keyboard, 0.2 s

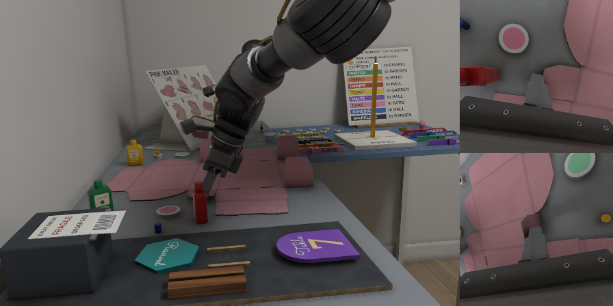R -59 243 1101, -46 84 -29, 4 35 94, 0. L -73 287 776, -44 90 3, 4 -2 100, 0. Base. Camera 305, -1 25 97, 100 5 0

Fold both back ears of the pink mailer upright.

R> a1 f8 s25 k5
